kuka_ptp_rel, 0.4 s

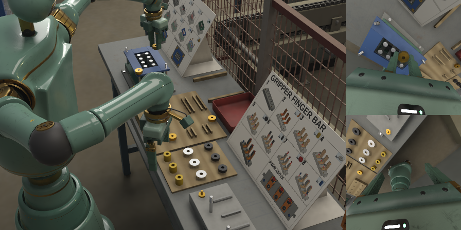R joints 121 49 -105 104 -109 109 -152, 472 -245 220, 0 0 -100, -17 -99 1, 110. L joints 135 89 -123 114 131 -114 115, 375 453 162, 1 -1 -100, 78 -62 2, 27. Torso joints 329. Base. Camera 607 -1144 1041, -8 79 -61, 100 9 -2

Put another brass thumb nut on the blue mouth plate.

L: PTP_REL {A1 -1.80, A2 8.01, A3 4.94, A4 -7.88, A5 -0.53, A6 -6.18, A7 17.83}
L: GRIP(0.2)
